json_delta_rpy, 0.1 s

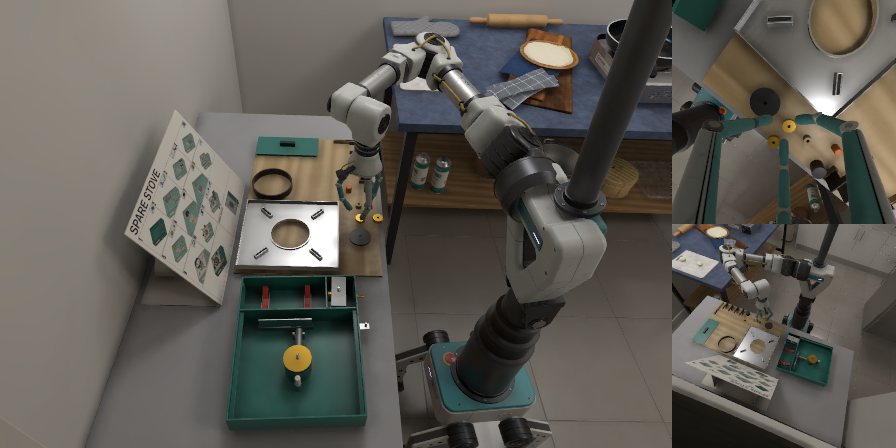R 390 -277 78, 1 1 -100, 13 -99 0, 39, tips 0 -26 199, 22 13 200, -23 13 200. Base. Camera 563 550 963, -9 -66 -75, -100 9 4

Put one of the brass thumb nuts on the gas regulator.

{"arm": {"position": {"x": -1.1, "y": -2.1, "z": -4.7}}}
